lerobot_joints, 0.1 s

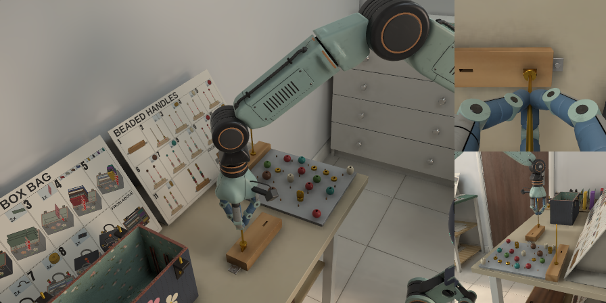R joints -24 40 77 -4 55 -20, 529 242 921, -1 0 -100, 70 72 -1, 0, tips 0 -8 147, 6 4 146, -8 4 146. Torso joints 270. Base. Camera 232 906 1610, 35 -75 -56, -93 -36 -10
{"j1.pos": -24.0, "j2.pos": 40.3, "j3.pos": 77.3, "j4.pos": -4.1, "j5.pos": 55.4, "j6.pos": -19.6, "grip.pos": 0, "thumb_x.pos": 0.0, "thumb_y.pos": -7.8, "thumb_z.pos": 146.7, "index_x.pos": 6.5, "index_y.pos": 3.5, "index_z.pos": 146.4, "middle_x.pos": -7.6, "middle_y.pos": 4.1, "middle_z.pos": 146.1, "t1.pos": 270.5, "forward.pos": 0.0, "left.pos": 0.0, "turn_left.pos": 0.0}

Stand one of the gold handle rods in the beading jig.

{"j1.pos": -24.0, "j2.pos": 40.7, "j3.pos": 77.4, "j4.pos": -4.1, "j5.pos": 54.9, "j6.pos": -19.6, "grip.pos": 0, "thumb_x.pos": 0.0, "thumb_y.pos": 1.1, "thumb_z.pos": 142.2, "index_x.pos": -3.5, "index_y.pos": -2.4, "index_z.pos": 140.3, "middle_x.pos": 2.6, "middle_y.pos": -3.3, "middle_z.pos": 139.1, "t1.pos": 270.5, "forward.pos": -0.1, "left.pos": 0.0, "turn_left.pos": 0.0}
